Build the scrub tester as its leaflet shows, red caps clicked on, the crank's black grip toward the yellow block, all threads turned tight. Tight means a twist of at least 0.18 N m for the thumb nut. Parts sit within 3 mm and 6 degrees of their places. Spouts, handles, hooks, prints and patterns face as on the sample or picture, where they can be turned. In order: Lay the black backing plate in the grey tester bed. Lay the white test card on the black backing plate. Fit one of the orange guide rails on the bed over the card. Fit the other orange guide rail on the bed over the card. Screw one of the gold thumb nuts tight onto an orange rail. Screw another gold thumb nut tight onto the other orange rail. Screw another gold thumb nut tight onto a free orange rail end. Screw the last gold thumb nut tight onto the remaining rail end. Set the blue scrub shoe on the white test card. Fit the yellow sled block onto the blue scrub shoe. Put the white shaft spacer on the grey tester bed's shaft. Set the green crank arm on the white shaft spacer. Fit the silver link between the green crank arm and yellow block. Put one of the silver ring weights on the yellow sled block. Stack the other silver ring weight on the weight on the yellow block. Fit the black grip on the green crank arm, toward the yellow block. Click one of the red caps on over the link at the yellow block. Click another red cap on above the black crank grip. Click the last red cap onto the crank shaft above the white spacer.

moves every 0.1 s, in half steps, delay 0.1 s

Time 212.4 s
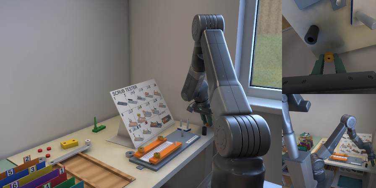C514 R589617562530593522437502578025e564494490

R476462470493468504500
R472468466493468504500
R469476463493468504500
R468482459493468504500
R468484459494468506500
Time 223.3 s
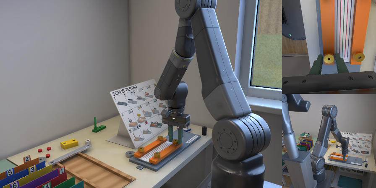C514 R538615501500600500412500547032e545476458

R500500497500390500500
R500500497500390500500
R500498500500390500500
R500498500500390500500
R501500499500390500500
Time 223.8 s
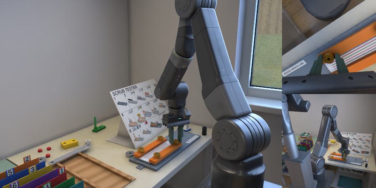C514 R538616501500600500415500448032e545476458

R500500497500390500500
R500498497500390500500
R501498499501388499500
R501498499503388500500
R500500497500390500500
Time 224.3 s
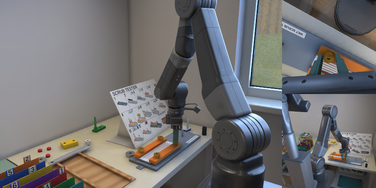C514 R538616501500600500503500400032e545476458

R499500499500390500500
R500500500500390500500
R501498499500390500500
R501498499500390500500
R500498497500390500500
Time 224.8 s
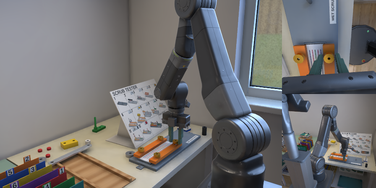C514 R538616501500600500588500452032e545476458

R500500497500390500500
R501500499500416500500
R500498500501460501500
hold
R500498497500498500500
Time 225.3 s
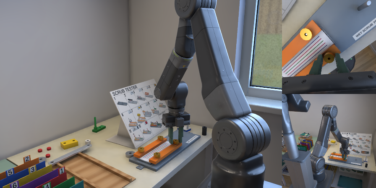C514 R538616502500600500595500530032e545476458

R501500499500500500489
hold
hold
hold
hold
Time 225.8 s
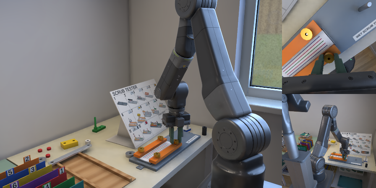C514 R538616502500600500595500530026e545476458

R500498497500500500493
R500498497500500500504
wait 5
R500498497500546500500
R500500497500592500500
R500500497500610500500
R500498497500610500500
R500500497499610501500
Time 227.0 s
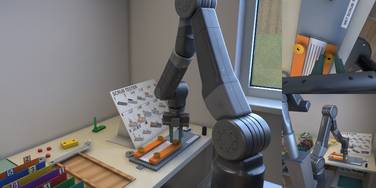C514 R538616502500600501594500466026e545476458

R500500497499610501500
R500500497500610500500
R500500497500610500500
R500500497499610501500
R500498497499612501500
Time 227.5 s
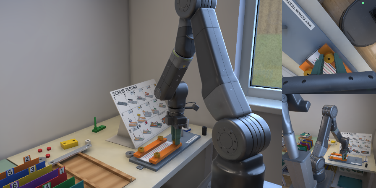C514 R538616502500600500519500402026e545476458

R500498497500612500500
R500500497500610500500
R500500497499610501500
R500500497500610500500
R500500497500610500500
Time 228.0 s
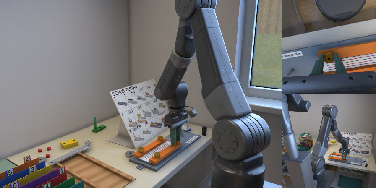C514 R538616502500600500424500435026e545476458

R500500497499610501500
R500500497500610500500
R500500497500612500500
R500500497501612501500
R500500497500610500500
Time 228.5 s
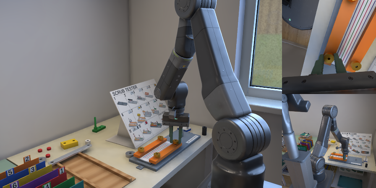C514 R538616502500600500406500533026e545476458

R500500497500610500500
R500500497501610501500
R500500497500610500500
R500500497500610500500
R500500497501610501500
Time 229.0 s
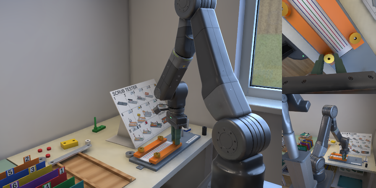C514 R538616502500600500480500598026e545476458

R500500497500612500500
R500500497500612500500
R500500497500602500500
R500500497500564500500
hold
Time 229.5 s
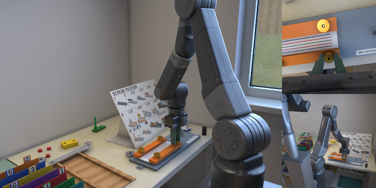C514 R538616502500600500570500571026e545476458

R500498497500504500500
hold
hold
R500498497500500500510
R500498497500498500506
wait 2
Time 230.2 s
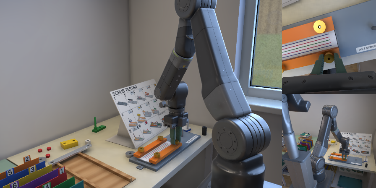C514 R538616502500600500573500568026e545476458

hold
hold
R500500500500492500500
R500500500500454500500
R501500499501414501500
R500498497501394501500
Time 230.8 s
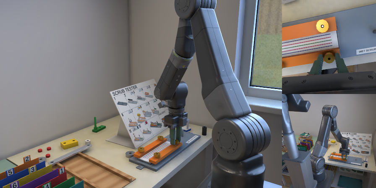C514 R538616502500600500562500578032e545476458

R500498497500390500500
R501498499500390500500
R501500499500390500500
R501500499500390500500
R499500499500390500500
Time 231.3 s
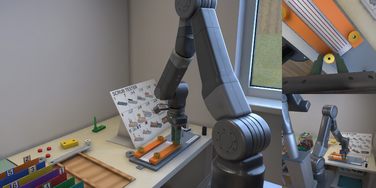C514 R538616501500600500466500594032e545476458

R499498499500390500500
R500498497500390500500
R501498499501390501500
R501500499501390501500
R501500499500390500500
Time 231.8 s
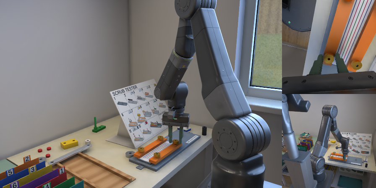C514 R538616501500600500402500518032e545476458

R501500499501390499500
R500498500501390499500
R500498497500388500500
R500498497500388500500
R501500499500390500500
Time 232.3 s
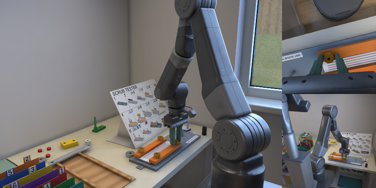C514 R538616501500600500435500424032e545476458

R500500500500390500500
R499498499500390500500
R500498497500390500500
R501498499500390500500
R501500499501390501500
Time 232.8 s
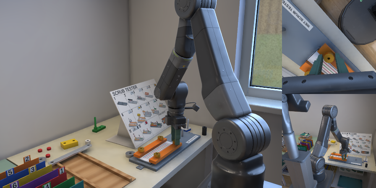C514 R538616501500600500534500406032e545476458

R501500499501390501500
R500498497501390499500
R499498499501390499500
R499500499500390500500
R501500499500398500500
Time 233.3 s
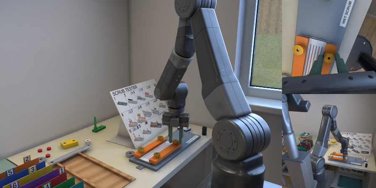C514 R538616501500600500598500481032e545476458

R501498499500436500500
hold
hold
R501500499500500500490
hold
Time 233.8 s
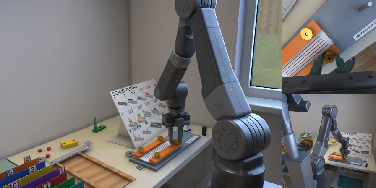C514 R538616501500600500595500530032e545476458

hold
R499498499500500500495
hold
hold
R499498499501546501500
R499498499501594501500
